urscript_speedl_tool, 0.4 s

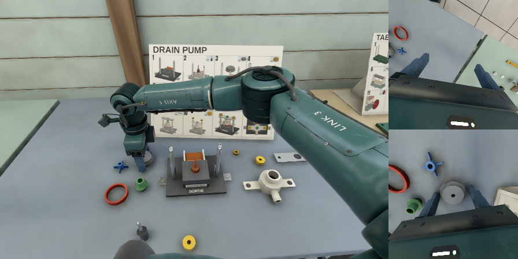R -154 451 376, 0 100 0, -7 0 100, 70. L -436 250 180, 0 100 0, -96 0 -27, 110. Base. Head -16 42. Camera 1264, 0 67 75, 100 0 0

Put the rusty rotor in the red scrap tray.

speedl(in_tool([0.001, -0.008, -0.044, 0.00, 0.00, -0.01]), a=5) # right
rq_move(94) # right
speedl(in_tool([0.000, 0.000, 0.000, 0.00, 0.00, 0.00]), a=5) # left
rq_move(0) # left
set_base([0.000, 0.000, 0.000])
set_head([0.00, 0.00])
